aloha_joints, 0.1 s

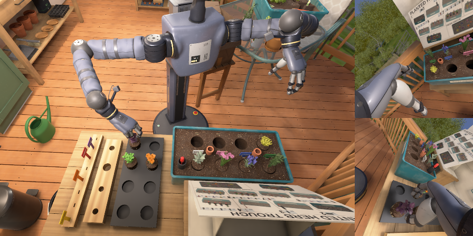R joints 91 113 -95 117 115 -60 -49, 334 -449 962, 0 0 -100, 70 71 0, 53, tips 15 13 124, 24 81 125, 7 81 125, -10 40 66, -22 39 60. L joints 111 48 -75 116 82 -97 66, 484 169 1191, 0 0 -100, -100 0 0, 96, tips 15 12 123, 21 -106 124, 4 -106 125, -13 -107 122, -28 -104 102. Torso joints 678. Base. Camera 805 -456 1699, -51 26 -82, 41 91 4
[1.946, 0.836, -1.309, 2.017, 1.433, -1.701, 1.149, 1.00, 0.015, 0.012, 0.123, 0.021, -0.106, 0.124, 0.004, -0.106, 0.125, -0.013, -0.107, 0.122, -0.028, -0.104, 0.102, 1.595, 1.970, -1.658, 2.043, 2.004, -1.050, -0.857, 0.55, 0.015, 0.013, 0.124, 0.024, 0.081, 0.125, 0.007, 0.081, 0.125, -0.010, 0.040, 0.066, -0.022, 0.039, 0.060, 0.678, 0.000, 0.000, 0.000]

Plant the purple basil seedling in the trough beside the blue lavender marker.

[1.945, 0.836, -1.309, 2.017, 1.433, -1.701, 1.148, 1.00, 0.015, 0.012, 0.123, 0.021, -0.106, 0.124, 0.004, -0.106, 0.125, -0.013, -0.107, 0.122, -0.028, -0.104, 0.102, 1.573, 1.961, -1.720, 2.038, 1.993, -0.978, -0.892, 0.56, 0.015, 0.013, 0.124, 0.024, 0.082, 0.125, 0.007, 0.082, 0.125, -0.010, 0.041, 0.065, -0.021, 0.039, 0.060, 0.678, 0.000, 0.000, 0.000]
